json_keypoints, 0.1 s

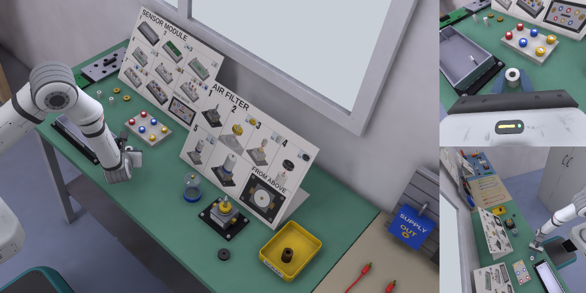R 583 -35 32, 57 60 -56, 72 -69 0, 29. Camera 16 -963 1266, 49 45 -75, 71 -70 5
{"arm": {"points": [514.4, -106.8, 98.7, 565.5, -17.9, 31.7, 600.9, -51.7, 31.9]}}

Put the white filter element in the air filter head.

{"arm": {"points": [513.1, -106.5, 124.9, 576.3, -28.8, 58.0, 590.7, -43.2, 58.1]}}
